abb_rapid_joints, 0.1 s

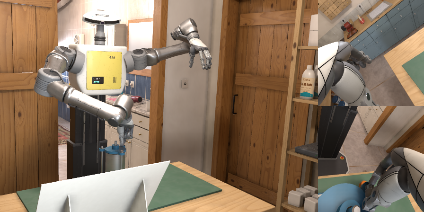R joints 67 42 -83 78 -60 73 79, 527 -90 182, 0 -2 -100, -75 66 -1, 1, tips 18 39 122, 19 64 123, 7 49 68, -11 46 60. L joints 69 97 -40 136 86 -79 62, 521 341 553, 0 0 -100, -100 0 0, 104, tips 9 10 133, 25 -112 135, 7 -113 135, -11 -113 131. Torso joints 933. Base. Camera 1878 -830 626, -81 56 -16, 56 83 4
T_ROB_R: MoveAbsJ [66.9,42.5,-82.8,77.8,-60.5,73.5,78.7], vmax, fine, tool0;
T_ROB_R: g_MoveTo 0.7;
T_ROB_R: Set_thumb [17.8,39.2,121.8];
T_ROB_R: Set_index [18.7,63.6,123.3];
T_ROB_R: Set_middle [7.1,48.6,68.0];
T_ROB_R: Set_ring [-10.8,46.2,60.3];
T_ROB_L: MoveAbsJ [68.7,97.4,-39.8,136.4,86.1,-79.2,61.8], vmax, fine, tool0;
T_ROB_L: g_MoveTo 103.7;
T_ROB_L: Set_thumb [8.8,9.9,133.1];
T_ROB_L: Set_index [24.9,-112.5,134.8];
T_ROB_L: Set_middle [6.5,-112.5,135.3];
T_ROB_L: Set_ring [-11.4,-113.2,131.3];
Set_torso [932.7];
Set_base [0.0,0.0,0.0];

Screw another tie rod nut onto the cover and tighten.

T_ROB_R: MoveAbsJ [63.1,50.5,-81.4,88.3,-63.1,53.6,103.7], vmax, fine, tool0;
T_ROB_R: g_MoveTo 0.0;
T_ROB_R: Set_thumb [17.6,46.0,119.3];
T_ROB_R: Set_index [19.8,56.5,120.2];
T_ROB_R: Set_middle [7.1,47.9,67.8];
T_ROB_R: Set_ring [-10.8,46.2,60.4];
